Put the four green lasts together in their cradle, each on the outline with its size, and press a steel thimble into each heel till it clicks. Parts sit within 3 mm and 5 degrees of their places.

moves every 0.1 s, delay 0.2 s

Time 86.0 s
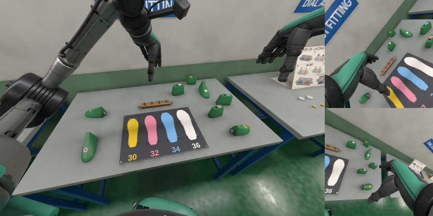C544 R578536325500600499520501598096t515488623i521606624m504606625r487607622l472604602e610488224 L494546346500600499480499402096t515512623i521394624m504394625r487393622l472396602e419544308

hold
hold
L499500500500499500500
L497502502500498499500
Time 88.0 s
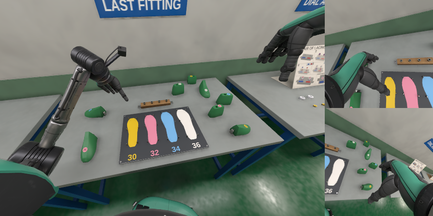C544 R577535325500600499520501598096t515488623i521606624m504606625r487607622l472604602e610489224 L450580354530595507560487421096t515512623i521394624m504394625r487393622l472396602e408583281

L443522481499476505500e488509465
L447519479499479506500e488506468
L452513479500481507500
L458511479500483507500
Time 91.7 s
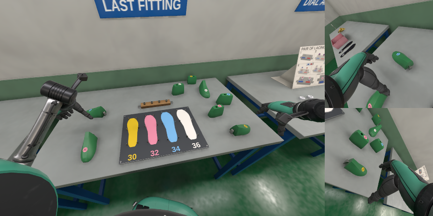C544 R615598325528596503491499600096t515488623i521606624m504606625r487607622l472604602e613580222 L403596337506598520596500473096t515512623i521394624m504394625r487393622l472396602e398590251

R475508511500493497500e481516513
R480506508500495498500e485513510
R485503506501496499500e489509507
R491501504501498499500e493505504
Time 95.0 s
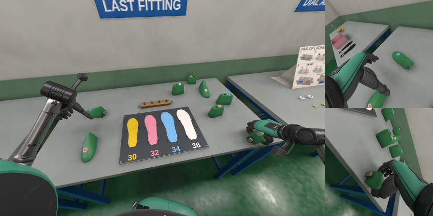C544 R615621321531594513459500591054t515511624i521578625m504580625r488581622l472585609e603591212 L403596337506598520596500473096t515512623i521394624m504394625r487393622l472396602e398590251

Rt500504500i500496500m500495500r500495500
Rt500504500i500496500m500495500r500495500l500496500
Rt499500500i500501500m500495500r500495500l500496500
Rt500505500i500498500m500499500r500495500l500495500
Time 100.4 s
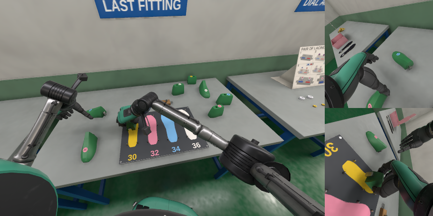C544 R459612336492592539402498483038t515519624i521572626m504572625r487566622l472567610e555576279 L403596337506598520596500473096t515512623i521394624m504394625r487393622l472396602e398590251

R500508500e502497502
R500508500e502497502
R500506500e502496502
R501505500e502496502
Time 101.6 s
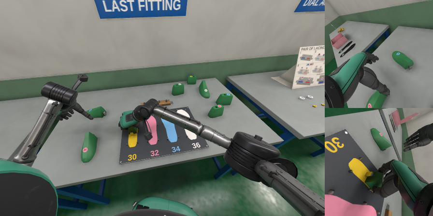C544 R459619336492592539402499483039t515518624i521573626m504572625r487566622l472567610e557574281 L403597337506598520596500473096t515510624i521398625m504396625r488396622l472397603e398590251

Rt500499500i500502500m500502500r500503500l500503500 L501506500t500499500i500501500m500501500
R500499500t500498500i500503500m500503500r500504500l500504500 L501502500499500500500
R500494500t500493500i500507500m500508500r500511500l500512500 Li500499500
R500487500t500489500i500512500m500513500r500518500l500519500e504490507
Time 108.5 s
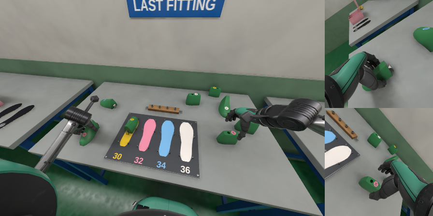C544 R577600319500600499498501600080t515499625i521594626m504594626r487595621l472596607e626552225 L403622337506598519596499473049t515486624i521423625m504422625r488422622l473422609e402594240

Lt502467492i500514497m500507498r500503499
Lt501470493i500515497m500508498
Lt501470493i500517497m500510498l500502500
hold
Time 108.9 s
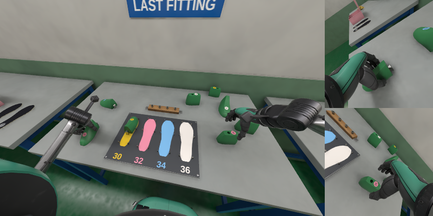C544 R577600319500600499498501600080t515499625i521594626m504594626r487595621l472596607e626552225 L403621337506598519596499473045t516483624i521424625m504423625r487423622l472425609e402594240

hold
L500494500t500470492
L500487500
L502476502500503500500
L506467504500507500500
L513462507500516500500e489490511
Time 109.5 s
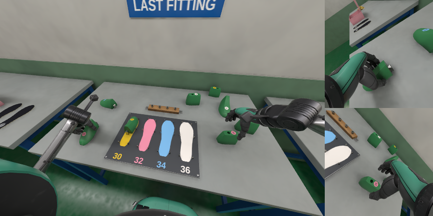C544 R577600319500600499498501600080t515499625i521594626m504594626r487595621l472596607e626552225 L403619336506598519596499473044t516483624i521425625m504423625r487424621l472427609e402594241

L520463511500525500500e486488511
L525470514500531500500e487488509
L529479515500534500500e490490507
L530488514500536500500e491490503
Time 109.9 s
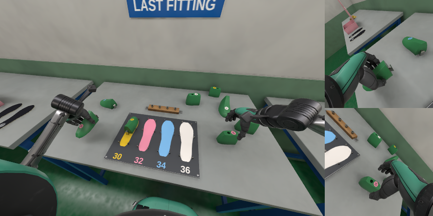C544 R577600319500600499498501600080t515499625i521594626m504594626r487595621l472596607e626552225 L408605339510598518589500454044t515483624i521425625m504423625r487424621l472427609e398591245

L530496512500536500500
L530499510500536500500
L530499509500536500500
L531500507501536500500
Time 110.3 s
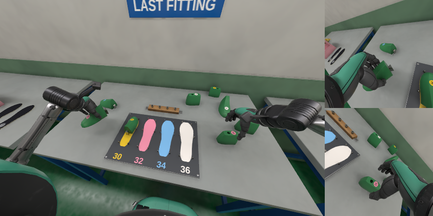C544 R577600319500600499498501600080t515499625i521594626m504594626r487595621l472596607e626553225 L421600345517598510555499417044t515483624i521425625m504423625r487424621l472427609e394587247

L531500505501536500500
L531500504501536500500
L531499503500536500500
L532499501500536500500
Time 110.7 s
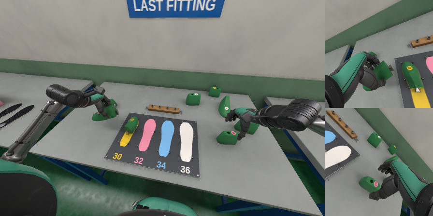C544 R577600319500600499498501600080t515499625i521594626m504594626r487595621l472596607e626553225 L433600347519598501507500400044t515483624i521425625m504423625r487424621l472427609e391583251

L532499499501536500500
L532500497501536500500
L532500495501536500500
L532500494501536500500
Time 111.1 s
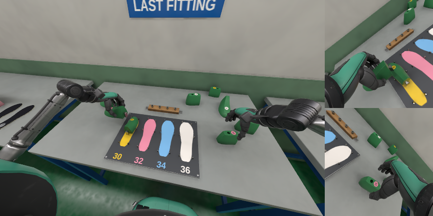C544 R577600319500600499498501600080t515499625i521594626m504594626r487595621l472596607e626553225 L445599347517598493463500407044t515483624i521425625m504423625r487424621l472427609e390579259

L533500492500536499500
L533499490500536499500
L534499488501536500500
L534499487501536500500
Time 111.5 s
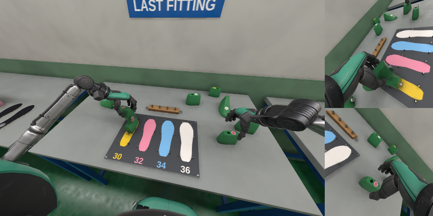C544 R577600319500600499498501600080t515499625i521594626m504594626r487595621l472596607e626553225 L459600344511598486418501443044t515483624i521425625m504423625r487424621l472427609e394578270

L533500485501535500500
L531502485500533500500
L527506485500529500500
L519513489500520499500
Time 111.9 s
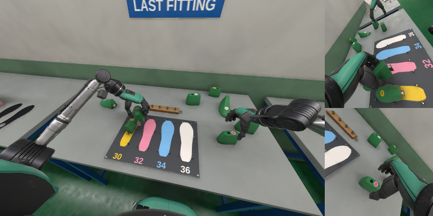C544 R577600319500600499498501600080t515499625i521594626m504594626r487595621l472596607e626553225 L473599339503599484400501492044t515483624i521425625m504423625r487424621l472427609e404579282

L511520493501512499500
L505521497
L501516499500501500500
L500508499
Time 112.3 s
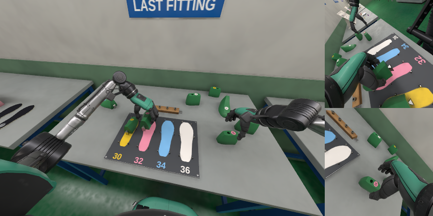C544 R577600319500600499498501600080t515499625i521594626m504594626r487595621l472596607e626553225 L481605334498599484403502523044t515483624i521425625m504423625r487424621l472427609e412581286

L500502500
hold
Lt499470492i499517496r501504499
hold
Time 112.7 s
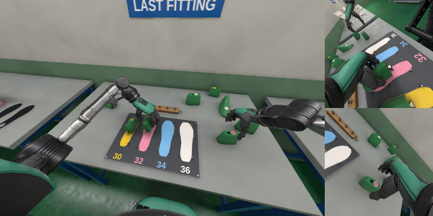C544 R577600319500600499498501600080t515499625i521594626m504594626r487595621l472596607e626553225 L481609334498599484403502524044t515483624i521425625m504423625r487424621l472427609e412582286

hold
hold
L500498500
hold
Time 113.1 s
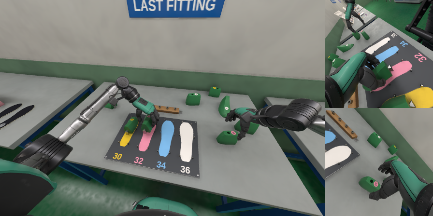C544 R577600319500600499498501600080t515499625i521594626m504594626r487595621l472596607e626553225 L481609334498599484403502524044t514483624i521425625m504423625r488423621l472427609e412582286

Lt502470492m501510498
hold
hold
L501504499500500501500
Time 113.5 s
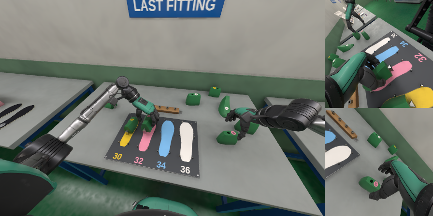C544 R577600319500600499498501600080t515499625i521594626m504594626r487595621l472596607e626553225 L481609334498599484403502524044t514483624i521425625m504423625r488423621l472427609e412582286

L501509499499499501500
L501512498499498501500
L501512498499498501500
L500511499
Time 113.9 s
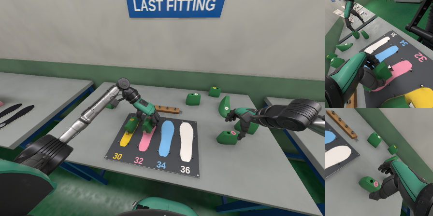C544 R577600319500600499498501600080t515499625i521594626m504594626r487595621l472596607e626553225 L482612334497599483403501523044t514483624i521425625m505423626r488423621l472427609e413583285

L500510500500500501500
L500509500t503470492r500504500
L500508500
L500506500
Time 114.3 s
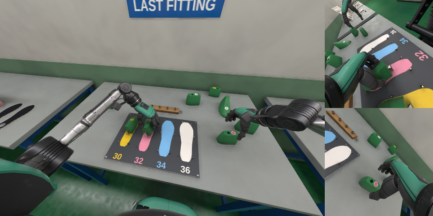C544 R577600319500600499498501600080t515499625i521594626m504594626r487595621l472596607e626553225 L482616333496598483402500522044t514483624i521425625m505423626r488423621l472427609e413584284

L500505500
hold
hold
hold
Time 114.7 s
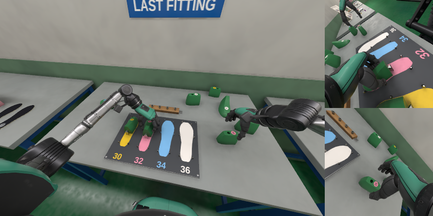C544 R577600319500600499498501600080t515499625i521594626m504594626r487595621l472596607e626553225 L482619333496598483402500522044t515483624i521425625m505423626r488424622l472427609e413585284

Re498508499
Re496518498
Re493524498
Re491527498
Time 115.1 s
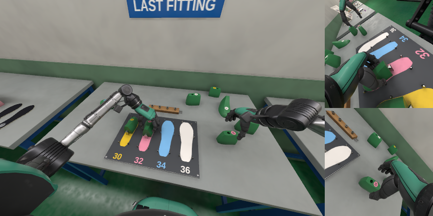C544 R577600319499600499498501600080t515499625i521594626m504594626r487595621l472596607e626554225 L482619333496598483402500522044t515483624i521425625m505423626r488424622l472427609e413585284

Re489530498
Re485534499
Re481538500
Re477539501
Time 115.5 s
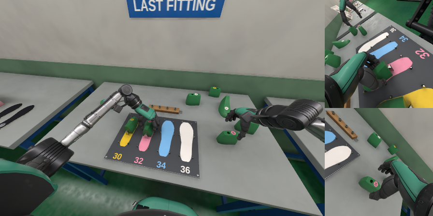C544 R577600319499600499498501600080t515499625i521594626m504594626r487595621l472596607e622564224 L482619333496598483402500522044t515483624i521425625m505423626r488424622l472427609e413584284

Re473540502
R501500500e469539503
Re465538505
Re462535507
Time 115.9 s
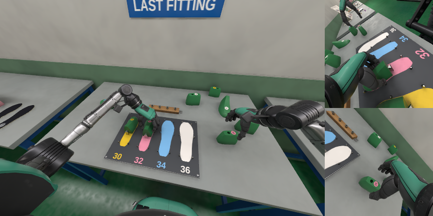C544 R577600319499600499497501600080t515499625i521594626m504594626r487595621l472596607e613580224 L482619333496598483402500522044t515483624i521425625m505423626r488424622l472427609e413585284

Re460532509
R499500499e458529510
Re455525511
Re458520512
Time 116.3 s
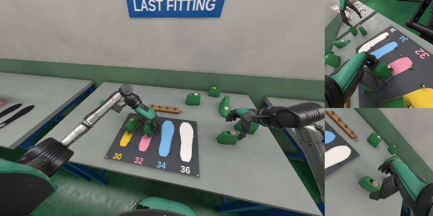C544 R577600320499600499497501600080t515499625i521594626m504594626r487595621l472596607e598595226 L482619333496598483402500522044t515483624i521425625m505423626r488424622l472427609e413585284

hold
Re490503504
hold
hold
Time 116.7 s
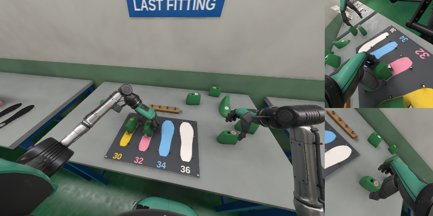C544 R577600319500600499497501600080t515499625i521594626m504594626r487595621l472596607e583603230 L482619333496598483402500522044t515483624i521425625m505423626r488424622l472427609e413585284

hold
R500503501t500503500i500497500m500496500r500495500l500498501 Lt501481497i499510499m500506499r500503500
R500506501t500504500 Lt500497500i500502500m500501500r500501500
R500510501t500504500m500495500r500495500l500497501 Lt500501500i500499500m500499500r500499500l500499500
R499514502t500504500i500497500m500495500r500495500l500496502 Lt500501500i500499500m500498500r500498500l500498500
